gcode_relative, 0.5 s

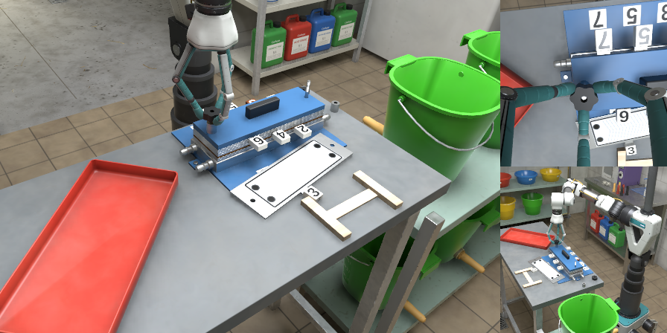R 447 -342 108, 0 0 -100, 70 71 0, 25, tips 0 -18 198, 17 9 199, -17 10 198. Base. Camera 987 -841 587, -51 58 -63, 72 69 7

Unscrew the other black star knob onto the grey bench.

G91 G1 X1.2 Y0.2 Z0.1 A0.1 B-0.4 C60.3 S10.4
